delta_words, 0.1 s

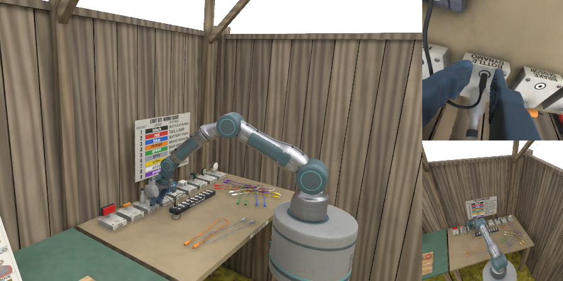R -265 720 1556, -35 92 16, -57 -7 -82, 30. Base. Camera 1619, 1 23 97, 100 -5 0

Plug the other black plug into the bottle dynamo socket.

R left 1 up 2 away 2 tipnear 1 ccw 1 tipright 5 close 10
